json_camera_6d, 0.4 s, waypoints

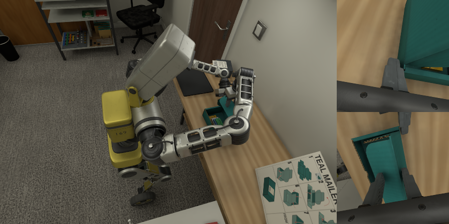R 333 -43 965, -1 57 82, 96 -22 16, 33. L 361 -31 1126, 15 97 18, -96 19 -21, 0. Base. Camera 919, 7 -58 -81
{"right": {"position": [0.333, -0.043, 0.965], "rotation": [-0.271, -0.793, 0.545, 0.963, -0.220, 0.158], "gripper": 0.033}, "left": {"position": [0.361, -0.031, 1.126], "rotation": [0.241, 0.143, -0.960, -0.959, 0.185, -0.213], "gripper": 0.000}, "base": [0.000, 0.000, 0.000]}

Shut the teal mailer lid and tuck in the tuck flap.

{"right": {"position": [0.285, -0.006, 0.993], "rotation": [-0.276, -0.791, 0.547, 0.943, -0.332, -0.004], "gripper": 0.039}, "left": {"position": [0.359, -0.030, 1.127], "rotation": [0.242, 0.142, -0.960, -0.959, 0.184, -0.215], "gripper": 0.000}, "base": [0.000, 0.000, 0.000]}
